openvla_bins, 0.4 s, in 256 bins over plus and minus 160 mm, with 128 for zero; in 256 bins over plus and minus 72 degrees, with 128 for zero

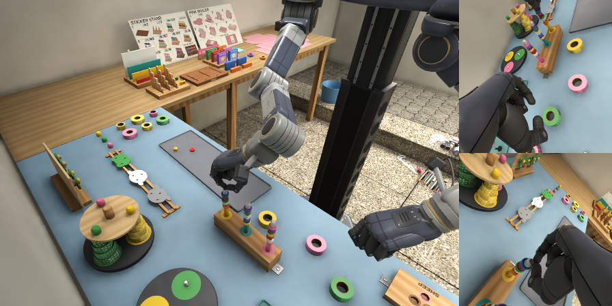R -7 93 694, -3 78 63, -83 -37 42, 0, tips 16 39 105, 19 53 107, 7 45 63, -10 43 56, -22 42 51. L 296 198 562, -3 78 62, 99 9 -7, 11, tips 18 -29 106, 17 -65 108, 7 -44 74, -10 -40 66, -22 -39 60. Base. Camera 1444, 0 -79 -62

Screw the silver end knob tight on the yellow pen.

127 127 128 128 103 109 0 128 126 129 128 129 131 128 128 130 128 128 129 129 127 129 128 128 128 128 128 128 29 128 128 128 128 128 128 128 128 128 128 128 128 128 128 128 128 128 128
